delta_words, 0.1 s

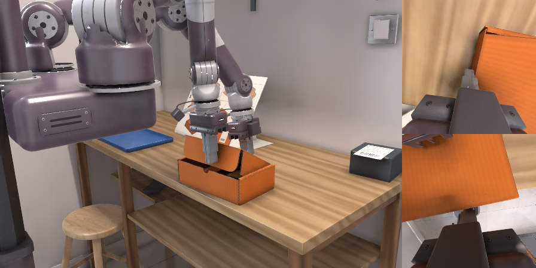R 18 317 915, 6 100 -3, 68 -6 -73, 0. L 131 369 1035, 12 99 -12, -72 0 -70, 0. Base. Camera 428, -1 26 96, 100 3 0

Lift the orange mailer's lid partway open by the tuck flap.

R right 5 up 21 away 5 tipaway 0 L left 1 near 1 tipaway 0 B500500500
